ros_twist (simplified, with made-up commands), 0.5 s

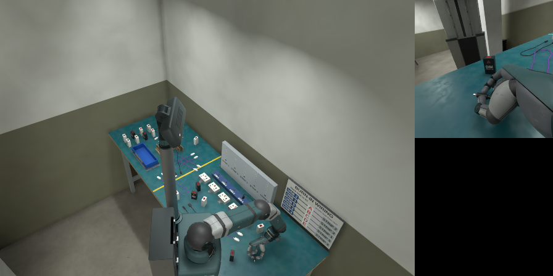R 372 121 24, -24 -73 -64, -95 31 0, 1, tips 18 34 107, 19 55 109, 6 45 65. Base. Camera 25 -674 1617, 7 76 -65, 100 -8 1

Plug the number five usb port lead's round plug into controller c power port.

twist: {linear: {x: 0.001, y: -0.001, z: 0.017}, angular: {x: 0.03, y: -0.05, z: 0.00}}
gripper: {position: 0.000}
thumb: {thumb_x: 0.000, thumb_y: 0.011, thumb_z: -0.006}
index: {index_x: 0.002, index_y: -0.010, index_z: -0.006}
middle: {middle_x: 0.001, middle_y: 0.000, middle_z: 0.002}
cmd_vel: {linear: {x: 0.000, y: 0.000}, angular: {z: 0.000}}
